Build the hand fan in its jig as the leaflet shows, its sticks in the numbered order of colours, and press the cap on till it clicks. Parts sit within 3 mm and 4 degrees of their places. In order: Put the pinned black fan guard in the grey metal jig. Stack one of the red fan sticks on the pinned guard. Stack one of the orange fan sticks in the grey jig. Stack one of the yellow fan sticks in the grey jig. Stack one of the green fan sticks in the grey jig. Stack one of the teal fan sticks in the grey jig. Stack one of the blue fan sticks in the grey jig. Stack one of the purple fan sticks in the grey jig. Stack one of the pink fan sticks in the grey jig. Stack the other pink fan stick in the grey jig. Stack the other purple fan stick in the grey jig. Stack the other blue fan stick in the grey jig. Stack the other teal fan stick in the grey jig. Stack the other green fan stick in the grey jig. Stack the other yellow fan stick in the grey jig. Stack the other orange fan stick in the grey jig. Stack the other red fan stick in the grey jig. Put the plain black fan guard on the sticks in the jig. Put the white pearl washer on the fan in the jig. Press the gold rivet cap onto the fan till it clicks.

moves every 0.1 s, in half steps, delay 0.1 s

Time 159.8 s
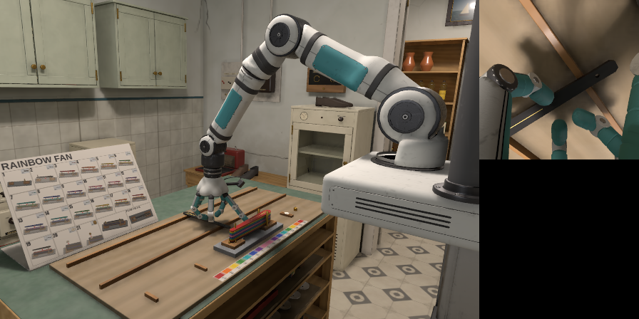C513 R476616516500600500440500420027t500478633i613463629m513518633r487518633l391464633e527475477

R504510498t500505500m497496500r503495500
R502504498t500505500m497496500r503496499
Rt500501499m499499499r501499499
Rt500502498i497501503m499498498r502498498l501500501
Rt500502497i494502506r501497497l504501504
Rt500503498i493503507m499498499r502497498l506502505
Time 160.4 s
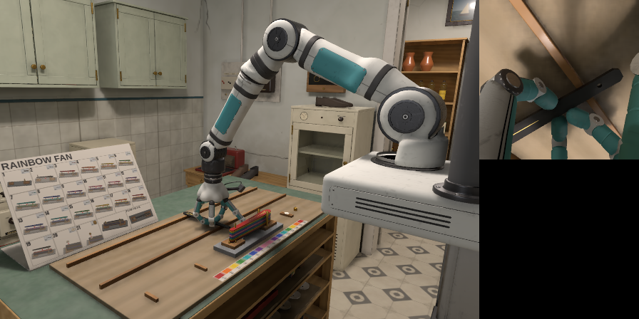C513 R477619516500600500440501420016t500484632i613463629m509513632r491513633l389464631e527476477

Rl506502505
R502498500i492503507r501497499l506502504
R502492502i491503507l506502504
R500480502l506502504
R502466498500502502500m499498499l506502504
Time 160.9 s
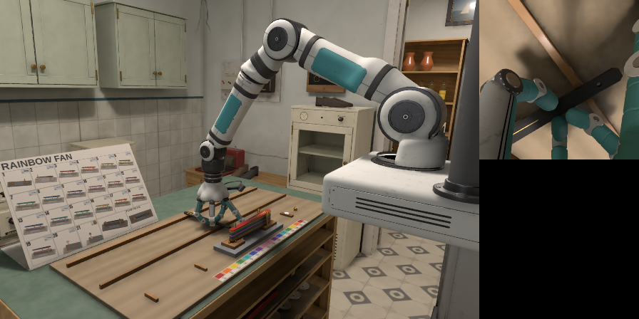C513 R477617516501600500440501420014t500484632i603466637m509512632r492512632l399467638e527474477

R509440491502512500500l506502504
R518420484504528500500
R528420471506548499500
R535434460507564495500
R538460454505570493500
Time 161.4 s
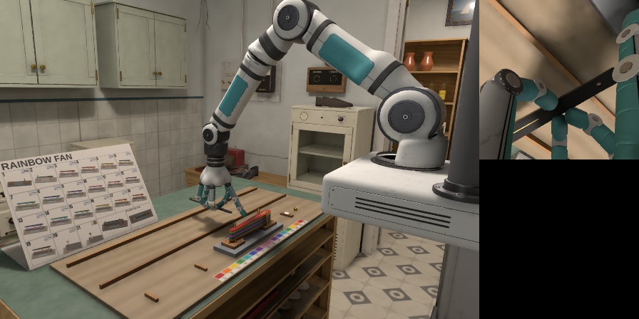C513 R481601511502600503421504439014t500484632i598468641m508512632r492512632l405469643e534459469

R539484456505572493500
R539498456503574490500
R541500457501576490500t500504498i504499497m500499500r499497499
R541498457501574490500
R541498457501574490500
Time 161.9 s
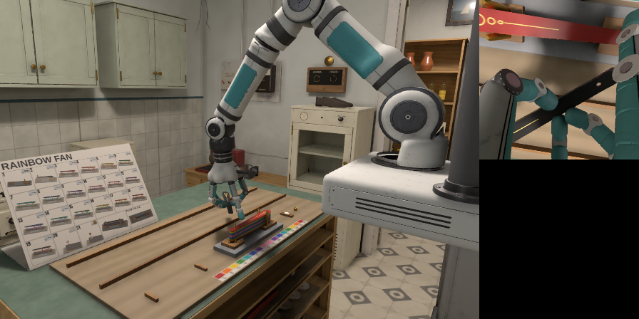C513 R491597499512599502401512504014t500484632i598468641m508512632r491512632l405469643e537454463

R539498458499572490500
R537498462499568492500
R530498471497552494500
R520498480497534496500
R511500491498516498500
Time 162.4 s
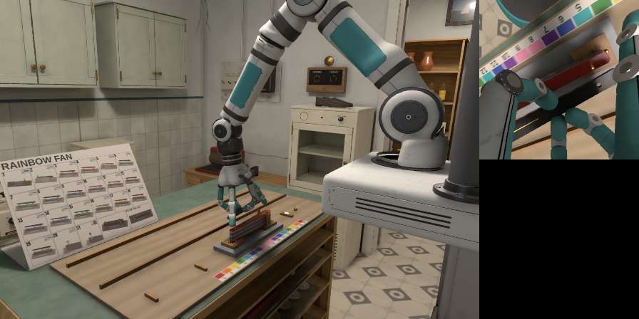C513 R500597489518598492420519557014t500484633i598468641m508512632r491512632l405469643e538452462

hold
R502498500
hold
R504498500
R508504497498496502500
R513510495496494503500
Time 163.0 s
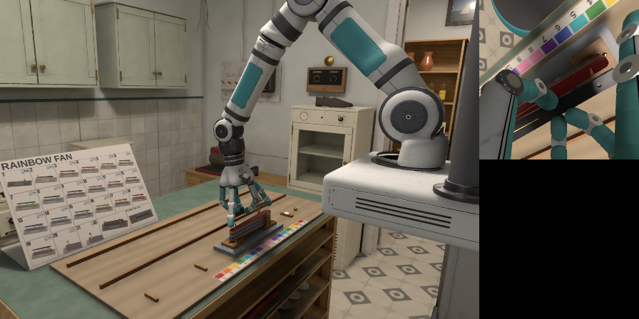C513 R501597488519598491422520560014t500484633i598468641m508512632r491512632l405469643e538452462

R510512497496496502500
R504510498
R502510500t500504496m501499500r499497500
R502510500
R504510500
